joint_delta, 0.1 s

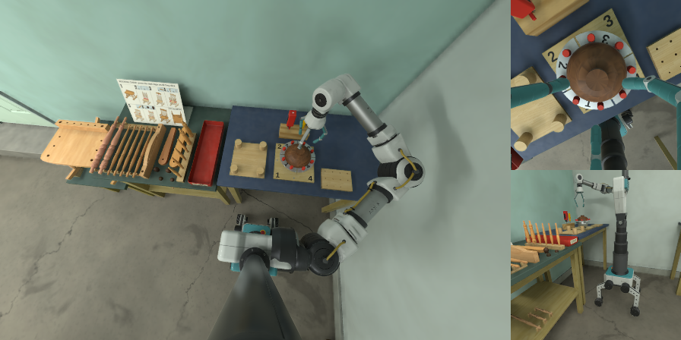R joints 106 46 -86 90 -80 105 16, 530 -197 1114, -1 0 -100, -87 -49 1, 80, tips 0 -46 199, 40 23 200, -40 23 199. Torso joints 352. Base. Camera 65 -2 1852, 36 4 -93, 11 -99 0

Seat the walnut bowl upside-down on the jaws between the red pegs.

done
